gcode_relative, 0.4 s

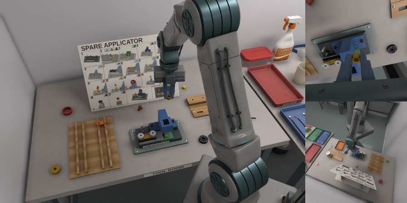R 365 -289 977, -8 15 -99, -88 -48 0, 14. Base. Camera 102 371 1677, 31 -62 -72, -90 -43 -2

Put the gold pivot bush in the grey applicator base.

G91 G1 X53.0 Y65.1 Z-15.7 A0.0 B0.1 C20.1 S0.4
